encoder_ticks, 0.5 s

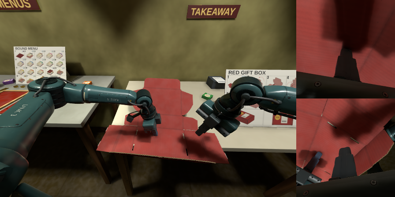R joints 99 41 -94 111 -82 72 -77, 433 -84 116, 7 28 -96, -54 -79 -28, 0. L joints 90 38 -101 104 -91 64 -15, 457 93 17, 7 -24 -97, 98 17 3, 0. Torso joints 307. Base. Head 17 34. Camera 113 26 454, 80 24 -56, 29 -96 0
3169,2513,978,3308,1120,2870,1171,0,3067,2481,897,3232,1011,2782,1881,0,307,0,0,2048,2239,2433

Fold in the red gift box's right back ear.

3128,2544,1000,3157,1229,2853,1188,0,3054,2477,891,3228,1014,2776,1878,0,305,0,0,2048,2239,2433
